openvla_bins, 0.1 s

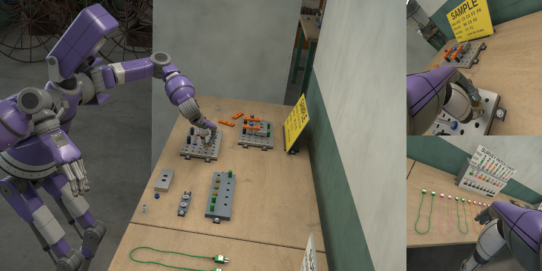R -351 116 1059, -7 87 49, 76 36 -54, 96, tips 15 -12 123, 21 106 124, 4 106 125, -13 107 122. L 19 37 1764, -7 87 48, -75 28 -60, 12, tips 16 -32 124, 24 -58 125, 6 -60 125, -10 -43 56. Base. Camera 954, 7 -87 -48

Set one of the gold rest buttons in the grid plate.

128 128 128 128 128 128 255 128 128 128 128 128 128 128 128 128 128 128 128 123 119 143 128 132 131 1 128 128 128 128 128 128 128 128 128 128 128 128 128 128 128
